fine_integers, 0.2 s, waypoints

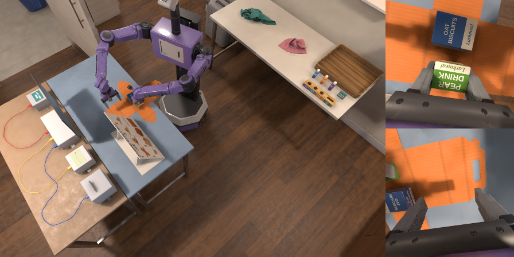R 608 -220 87, 1 13 -99, 93 -37 -4, 94. L 490 -92 45, -14 -33 -93, -93 37 0, 56. Base. Camera 1169 717 1574, -39 -20 -90, -48 88 1
60801,-21961,8728,-25141,-17048,-1224,9394,48997,-9234,4534,15831,-23335,2909,5587,0,0,0

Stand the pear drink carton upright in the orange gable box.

65139,-23591,5025,-25661,-17362,56,9400,49016,-9246,4232,15827,-23356,2872,7087,4,0,-1
